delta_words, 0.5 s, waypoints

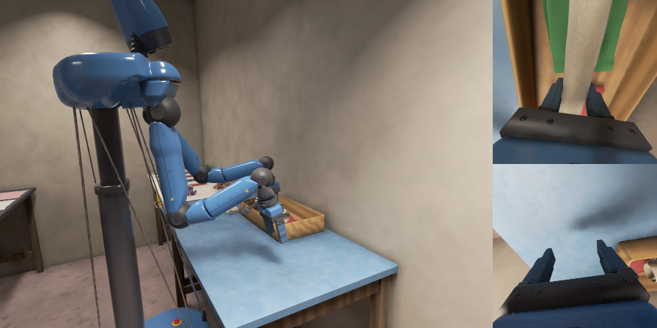R 94 429 947, 23 97 9, -42 1 91, 80. L 110 455 1345, 10 99 4, 91 -11 41, 43. Base. Camera 541, -1 17 99, 100 4 0

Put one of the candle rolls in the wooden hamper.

R right 0 L right 31 down 22 away 12 tipleft 1 close 2
